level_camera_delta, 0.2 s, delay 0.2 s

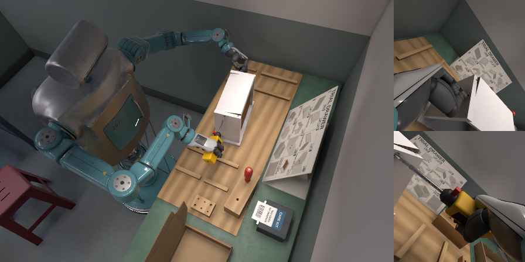R -28 988 481, 31 94 -13, 83 -34 -44, 0, tips 18 54 99, 24 49 111, 5 41 99. L 107 954 883, -4 15 -99, -88 -48 -4, 0, tips 21 -44 80, 19 -38 120, 6 -44 75. Base. Camera 1172, -9 85 52, 99 11 0

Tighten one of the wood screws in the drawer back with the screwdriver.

R496499501503500510500t507523480i492488490m501489486 L500500501t500500500i498494504m500500500 B500500500
